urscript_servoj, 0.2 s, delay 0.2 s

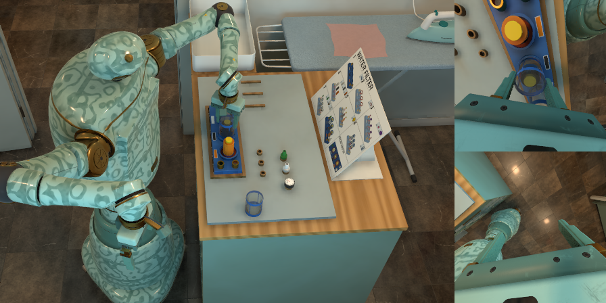R joints 27 128 -10 112 163 -109 46, 306 -456 1232, 1 0 -100, 0 -100 0, 110. L joints 105 59 -106 134 117 -97 5, 346 231 1000, 0 0 -100, -99 16 0, 56. Torso joints 356. Base. Camera 673 -1069 2427, -15 62 -77, 96 27 3
servoj([0.4674, 2.2418, -0.1672, 1.9520, 2.8493, -1.8963, 0.8059]) # right
rq_move(0) # right
servoj([1.8278, 1.0362, -1.8505, 2.3378, 2.0365, -1.6944, 0.0818]) # left
rq_move(125) # left
set_torso([0.356])
set_base([0.000, 0.000, 0.0000])

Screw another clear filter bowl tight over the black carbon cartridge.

servoj([0.4644, 2.2416, -0.1651, 1.9529, 2.8480, -1.8946, 0.8072]) # right
servoj([1.7374, 1.0480, -1.7521, 2.3303, 2.0509, -1.7605, -0.8690]) # left
rq_move(133) # left
set_base([0.000, 0.000, -0.0002])
